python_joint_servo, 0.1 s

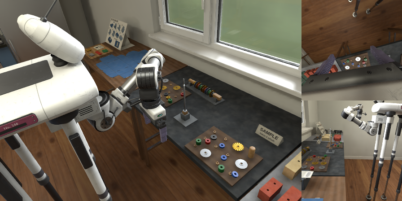R joints -10 115 54 122 49 103 55, 383 -270 348, 0 0 -100, 0 100 0, 110. Torso joints 684. Base. Camera 148 -805 902, 33 74 -58, 87 -48 -13
arm.servo_j([-0.179, 2.004, 0.942, 2.125, 0.855, 1.805, 0.963])
arm.gripper.move(0.110)
torso.move(0.684)
base.move(0.000, 0.000, 0.000)

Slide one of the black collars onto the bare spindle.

arm.servo_j([-0.177, 2.004, 0.945, 2.123, 0.856, 1.805, 0.964])
base.move(-0.002, 0.019, -0.008)
